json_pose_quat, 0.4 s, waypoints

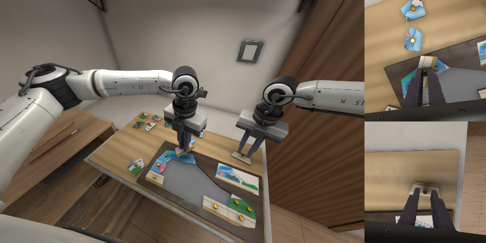R 478 -150 57, 0 0 -100, -34 -94 0, 24. L 430 83 78, 1 0 -100, -34 -94 -1, 11. Base. Camera 151 20 461, 72 18 -67, 24 -97 0
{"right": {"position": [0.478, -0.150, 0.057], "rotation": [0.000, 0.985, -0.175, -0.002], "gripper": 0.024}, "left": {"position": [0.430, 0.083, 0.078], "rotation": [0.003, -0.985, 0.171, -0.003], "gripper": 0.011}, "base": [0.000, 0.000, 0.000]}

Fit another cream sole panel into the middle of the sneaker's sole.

{"right": {"position": [0.478, -0.150, 0.058]}, "left": {"position": [0.332, 0.043, 0.078], "rotation": [-0.001, -0.875, 0.483, -0.001], "gripper": 0.000}}
